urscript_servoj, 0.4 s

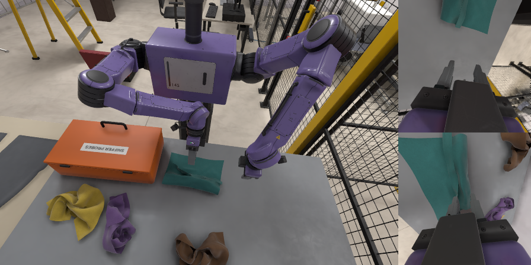R joints 101 5 68 118 -87 -92 57, 364 52 975, 43 -1 -90, 90 -1 43, 28. L joints 147 28 10 117 -21 -63 -48, 398 271 1013, -24 0 -97, -97 1 24, 48. Torso joints 838. Base. Camera 754 105 1657, -62 -5 -78, -13 99 4
servoj([1.7679, 0.0825, 1.1810, 2.0651, -1.5115, -1.6131, 1.0028]) # right
rq_move(179) # right
servoj([2.5637, 0.4887, 0.1795, 2.0371, -0.3721, -1.0927, -0.8293]) # left
rq_move(125) # left
set_torso([0.838])
set_base([0.000, 0.000, 0.0000])

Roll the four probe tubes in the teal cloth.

servoj([1.7232, 0.2197, 1.1927, 2.1568, -1.4245, -1.5438, 0.8917]) # right
servoj([2.6043, 0.3039, 0.1823, 2.3470, -0.6690, -0.5721, -0.6541]) # left
rq_move(149) # left
set_torso([0.837])
set_base([0.000, 0.000, 0.0001])
